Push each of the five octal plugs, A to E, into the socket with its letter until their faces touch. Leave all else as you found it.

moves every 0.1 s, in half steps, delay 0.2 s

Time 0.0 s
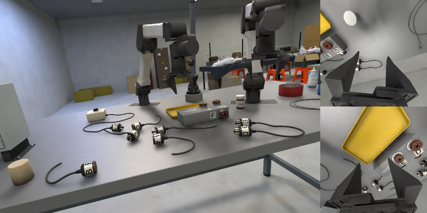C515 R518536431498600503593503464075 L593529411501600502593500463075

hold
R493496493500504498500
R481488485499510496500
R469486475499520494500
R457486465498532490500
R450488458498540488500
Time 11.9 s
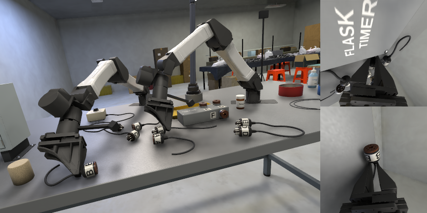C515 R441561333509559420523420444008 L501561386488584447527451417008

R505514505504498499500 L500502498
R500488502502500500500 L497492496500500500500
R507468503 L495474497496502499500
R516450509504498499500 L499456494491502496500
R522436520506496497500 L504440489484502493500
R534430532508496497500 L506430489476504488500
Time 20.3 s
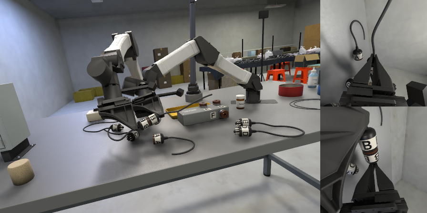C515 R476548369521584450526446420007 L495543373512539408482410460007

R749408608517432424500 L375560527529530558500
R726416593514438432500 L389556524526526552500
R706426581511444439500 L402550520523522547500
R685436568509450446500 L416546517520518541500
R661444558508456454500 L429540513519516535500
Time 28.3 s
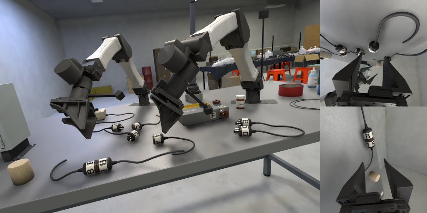C515 R440543358498568426518428433054 L496552369439579503509511401058

R512490610541516491500
R511494606539516493500
R512498603539516493500
R514504599539516493500
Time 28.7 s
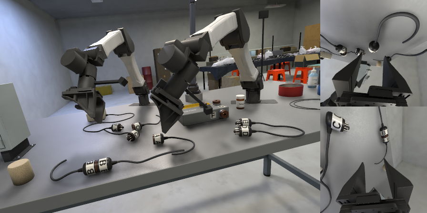C515 R443540377497584445507445417054 L496552369439579503509511401058

R515510597540514495500
R513516593540514497500
R513522585536512498500
R513526571532510498500
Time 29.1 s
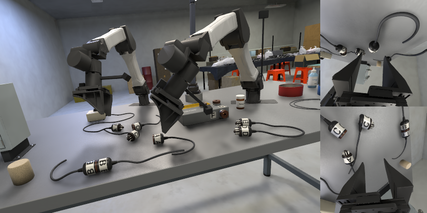C515 R446541393497594466498466406054 L496552369439579503509511401058

R511528549522508498500
R508524531
R505518517
R504512509
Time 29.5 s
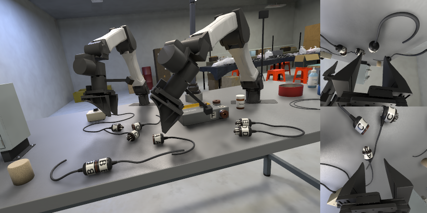C515 R447546406497599485492485401054 L496552369439579503509511401058

hold
hold
R500500500
hold
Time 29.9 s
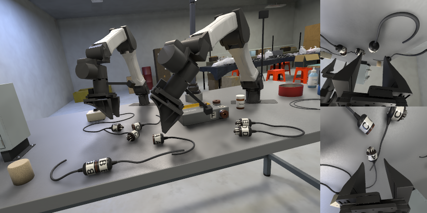C515 R448549408497599487491487401054 L496552369439579503509511401058

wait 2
R500514500502500502490 L496518501502500500490
R498530500 L491528504
R498548500504500501500 L488540502504498499500
R500558500 L486546502
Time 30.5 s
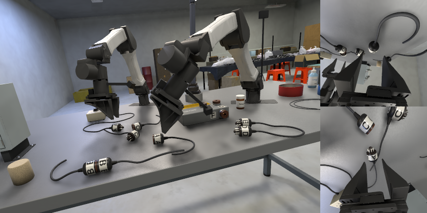C515 R448550408497599488491488401044 L495553369439579503508511401048

R498556500 L487548504
R498548498 L489542504
R502534498 L490532502500500500500
R502522498 L494522501
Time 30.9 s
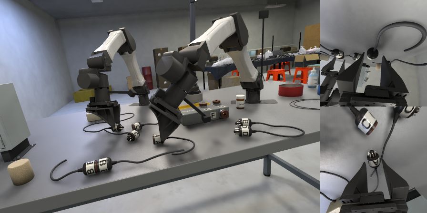C515 R447559408497599489491489401044 L493560369439579504509512401048

L498514500
hold
R500508502
hold
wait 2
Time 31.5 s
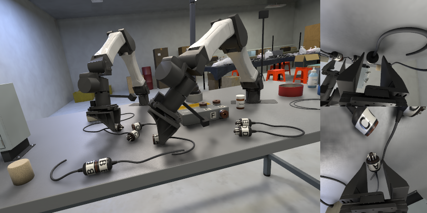C515 R447561407496599489491488401044 L492561369438579504509512401048

L498502500
L496496501498500500500
L496494501
R501508504502498500460 L496496501498500500460
R501508504502500500460 L496498501498500500460
R502506502502498500463 L498496498498500500460
L498496498498500500469
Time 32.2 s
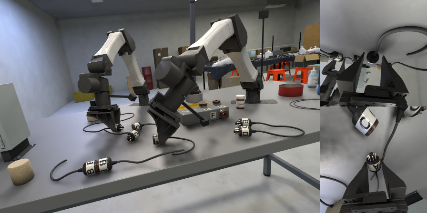C515 R447561407497599489491488401031 L492561369438579503509511401037

R502504502 L496494501
R502494500500500500500 L498486498
R502480498498502500500 L498478500
R503462495 L501464506494504501500
R505446495498502498500 L506448511486508502500
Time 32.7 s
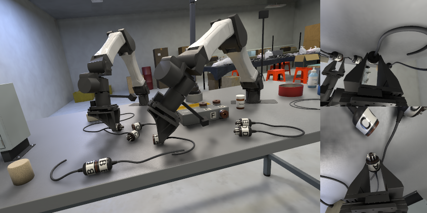C515 R448560407497599489491489401031 L492560370439579503509511401031

R509440492497504496500 L503436518474514503500
R511444494497506494500 L500436524464520504500
R515456495501506494500 L497446531458524503500
R518466497503506493500 L500458533456524502500
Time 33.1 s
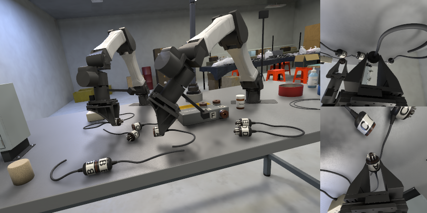C515 R448554407498599489489489401031 L493554372439579500504503400031

R517472495503506493500 L500470535456522502500
R517480495503508493500 L496474535456522502500
R519486494503508493500 L492476536456522504500
R521490494503508493500 L486476535454522504500
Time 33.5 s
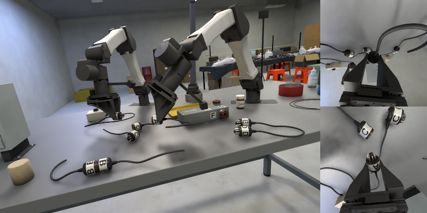C515 R451548407502600491484492402031 L493548378437576487489475404031

R523492494505508493500 L480478536452522505500
R525492493505508493500 L476482537452520505500
R529494493505508493500 L470488536454520506500
R531494492503508493500 L466496537454518504500
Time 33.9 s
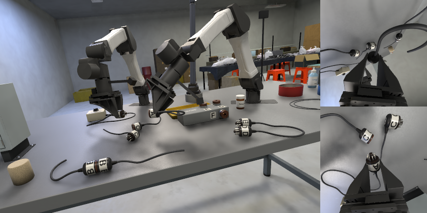C515 R455547406505600494479495402031 L490545385433570476477450416031

R535496490503508493500 L461502533458516503500
R535496490503506495500 L457506532462514503500
R534496488503504495500 L456504524472510503500
R533496490 L461502519482506503500
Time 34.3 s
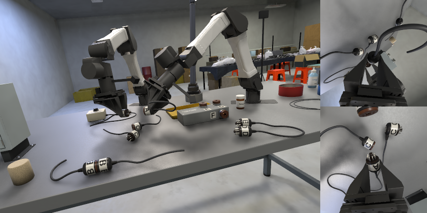C515 R460546405508600496475498403031 L484546391429563467471432433031

R523496492 L472502511
R515498495500502500500 L481500506
hold
R506500497
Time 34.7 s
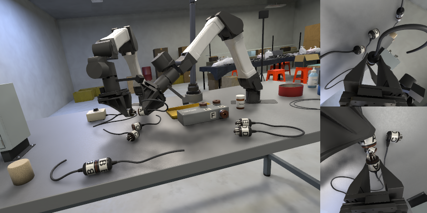C515 R463546404508600496474499403031 L480548393428560465469428438031

hold
L487490498
hold
hold
hold
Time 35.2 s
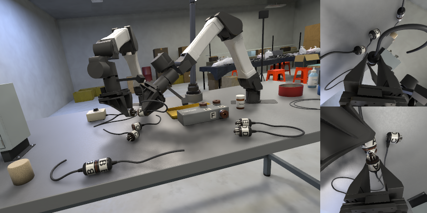C515 R464546404508600496473499404031 L479548394428561465469428438031

R505502495500498500500
R507506493498498502500
R509508492498496502500
R509508492
R511508496 L492490499
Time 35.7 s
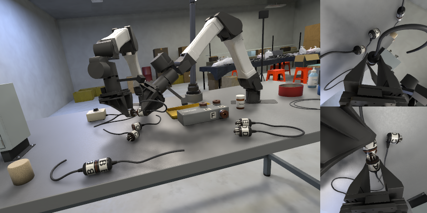C515 R464546403508600496474499403031 L479548394428560465469428438031

R511504496
R511500494 L490490500
R509498492 L488488500499502504500
R509498494500500498500 L486486502
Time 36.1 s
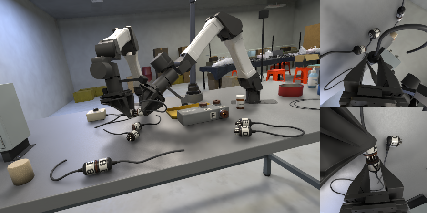C515 R466547402508600496475498403031 L479548394429560465469428438031

R509500496498500498500 L485486505499504506500
R512500500 L485486505
R514498501497498496500 L483484507
R514494499497498496500 L481484507499504508500
